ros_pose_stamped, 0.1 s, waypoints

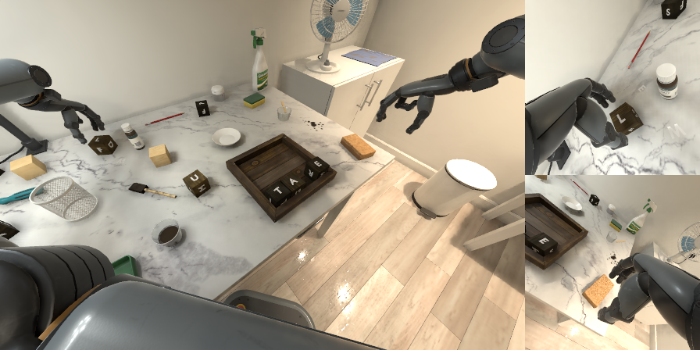R 635 -259 160, -1 0 -100, 65 76 -1, 64, tips 17 7 124, 27 87 125, 6 87 125, -13 40 67. L 481 695 82, -12 -3 -99, -94 -31 12, 68, tips 17 -5 124, 27 -89 124, 6 -89 125, -13 -40 66. Base. Head 13 50. Camera 126 17 441, 63 14 -76, 22 -98 0
right_pose: {position: {x: 0.6352, y: -0.2593, z: 0.1595}, orientation: {x: -0.347, y: -0.938, z: 0.004, w: 0.005}}
right_gripper: {position: 0.0638}
right_thumb: {thumb_x: 0.0166, thumb_y: 0.0066, thumb_z: 0.1235}
right_index: {index_x: 0.0272, index_y: 0.0868, index_z: 0.1248}
right_middle: {middle_x: 0.0056, middle_y: 0.0870, middle_z: 0.1246}
right_ring: {ring_x: -0.0131, ring_y: 0.0401, ring_z: 0.0667}
left_pose: {position: {x: 0.4809, y: 0.6952, z: 0.0816}, orientation: {x: 0.809, y: -0.584, z: -0.038, w: 0.049}}
left_gripper: {position: 0.0678}
left_thumb: {thumb_x: 0.0172, thumb_y: -0.0048, thumb_z: 0.1239}
left_index: {index_x: 0.0274, index_y: -0.0891, index_z: 0.1244}
left_middle: {middle_x: 0.0056, middle_y: -0.0890, middle_z: 0.1245}
left_ring: {ring_x: -0.0131, ring_y: -0.0401, ring_z: 0.0662}
base: {forward: 0.0000, left: 0.0000, turn_left: 0.000}
head: {pan: 0.219, tilt: 0.866}

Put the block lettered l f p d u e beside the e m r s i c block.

right_pose: {position: {x: 0.6348, y: -0.2592, z: 0.1597}, orientation: {x: -0.349, y: -0.937, z: 0.005, w: 0.004}}
right_thumb: {thumb_x: 0.0166, thumb_y: 0.0069, thumb_z: 0.1235}
right_index: {index_x: 0.0274, index_y: 0.0864, index_z: 0.1248}
right_middle: {middle_x: 0.0056, middle_y: 0.0871, middle_z: 0.1247}
right_ring: {ring_x: -0.0131, ring_y: 0.0404, ring_z: 0.0667}
left_pose: {position: {x: 0.4833, y: 0.6943, z: 0.0670}, orientation: {x: 0.809, y: -0.585, z: -0.037, w: 0.048}}
left_gripper: {position: 0.0677}
left_thumb: {thumb_x: 0.0172, thumb_y: -0.0046, thumb_z: 0.1239}
left_index: {index_x: 0.0272, index_y: -0.0893, index_z: 0.1244}
left_middle: {middle_x: 0.0056, middle_y: -0.0888, middle_z: 0.1245}
left_ring: {ring_x: -0.0131, ring_y: -0.0401, ring_z: 0.0663}
head: {pan: 0.213, tilt: 0.866}
